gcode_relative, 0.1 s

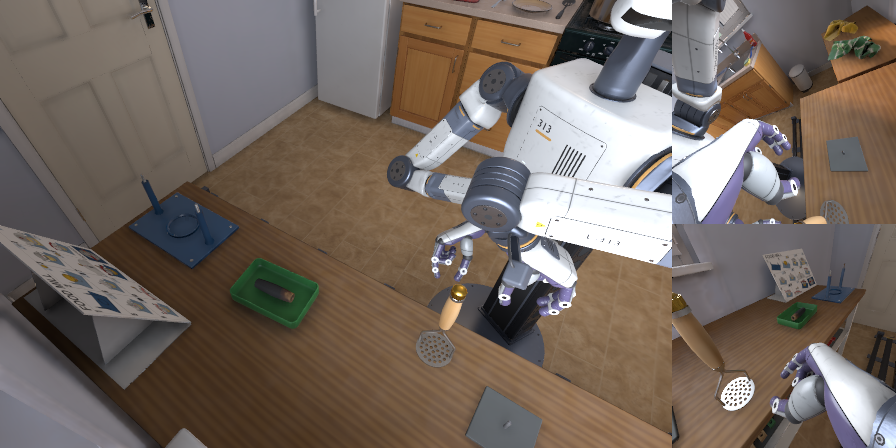R 348 18 116, 41 53 -74, 80 -61 0, 17, tips 15 26 124, 15 72 126, 7 43 75, -10 40 66, -21 39 60. L 421 222 342, 1 -1 -100, 81 -59 1, 42, tips 15 -18 124, 24 -75 125, 6 -75 125, -10 -40 66, -22 -39 59. Base. Camera 829 372 854, -31 -61 -73, -89 45 0

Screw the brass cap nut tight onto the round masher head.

T1 G91 G1 X0.0 Y0.0 Z0.0 A0.0 B0.0 C0.0 S8.5
T1 M100 (index) 0.1 -3.6 -0.5
T2 G91 G1 X0.0 Y0.0 Z0.0 A0.0 B0.0 C0.0 S42.0
